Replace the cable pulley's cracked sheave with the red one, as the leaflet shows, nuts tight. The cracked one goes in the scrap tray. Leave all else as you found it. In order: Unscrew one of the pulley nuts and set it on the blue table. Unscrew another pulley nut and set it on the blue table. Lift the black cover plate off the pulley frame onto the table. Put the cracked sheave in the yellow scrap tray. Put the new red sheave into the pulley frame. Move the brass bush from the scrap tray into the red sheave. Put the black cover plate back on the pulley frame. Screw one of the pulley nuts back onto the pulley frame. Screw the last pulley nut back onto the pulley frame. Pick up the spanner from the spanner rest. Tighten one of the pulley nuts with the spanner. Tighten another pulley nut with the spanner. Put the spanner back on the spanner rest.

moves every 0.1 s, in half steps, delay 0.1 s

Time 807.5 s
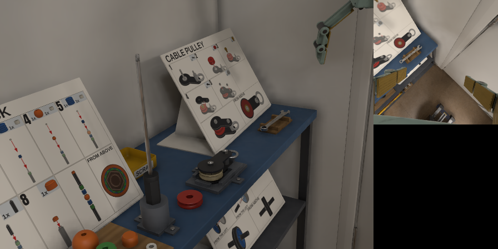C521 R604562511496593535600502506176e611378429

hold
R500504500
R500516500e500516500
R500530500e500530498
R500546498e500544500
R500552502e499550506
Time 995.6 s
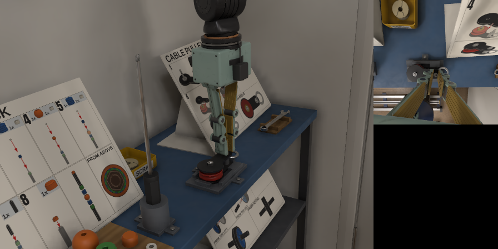C521 R515601478500600500568500573020e554420422

hold
hold
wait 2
R500500500500466500500
R500500500500432500500
R500500500500416500500
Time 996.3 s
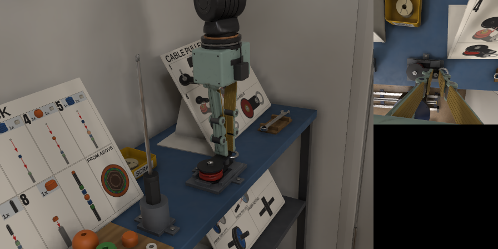C521 R515601478500600500550500587020e553420422

R500500500500416500500
R500500500500416500500
R500500500500416500500
R500498500500416500500
R500498500500416500500
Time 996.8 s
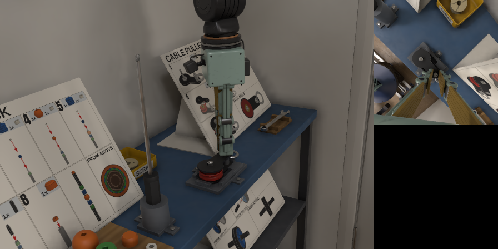C521 R515601478500600500477500597020e553420421

R500500500500416500500
R500502500500416500500
R500500500500418500500
R500500500500416500500
R500500500500416500500
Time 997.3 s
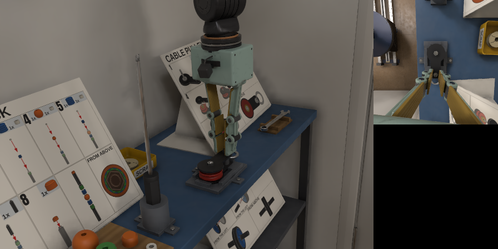C521 R515601478500600500421500561020e553420421

R500500500500416500500
R500500500500416500500
R500500500500418500500
R500500500500418500500
R500500500500416500500
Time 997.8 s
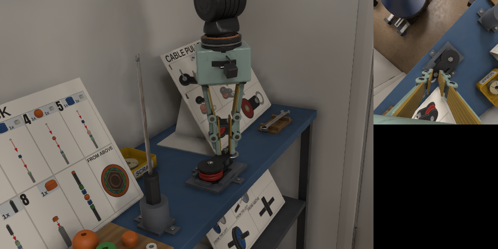C521 R515601478500600500401500483020e554420421

R500500500500416500500
R500500500500416500500
R500500500500416500500
R500500500500416500500
R500500500500416500500
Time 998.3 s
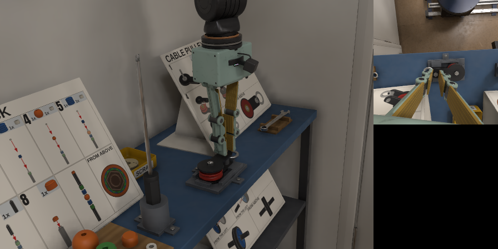C521 R515601478500600500441500420020e554420421

R500500500500416500500
R500500500500418500500
R500500500500418500500
R500498500500416500500
R500500500500416500500
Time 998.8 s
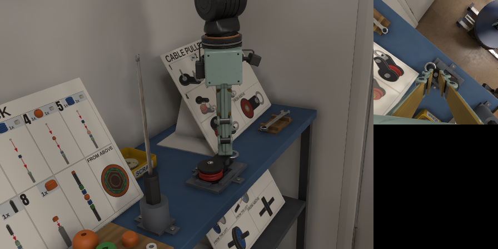C521 R515601478500600500504500400020e554420421

R500500500500416500500
R500500500500416500500
R500500500500416500500
R500500500500416500500
R500500500500416500500
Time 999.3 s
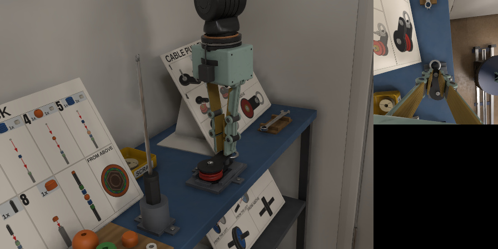C521 R515601478500600500577500436020e554420421

R500500500502414500500
R500500500502430500480
R500500498500460500500
R500500500500486500500
hold
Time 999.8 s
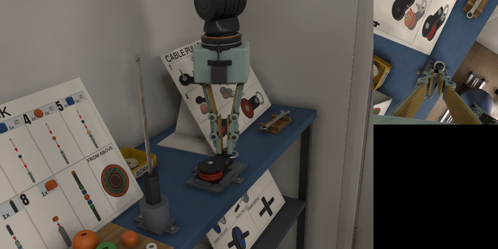C521 R515600478500600500598500480012e554419421

R500500500500500500500
hold
hold
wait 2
R500500500500534500500
R500500500500568500500
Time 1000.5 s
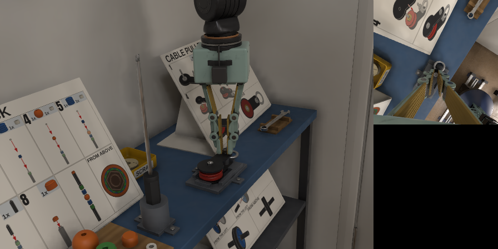C521 R515600478500600500596500473012e554419421

R500500500500584500500
R500500500500584500500
R500500500500584500500
R500500500500584500500
R500500500500584500500
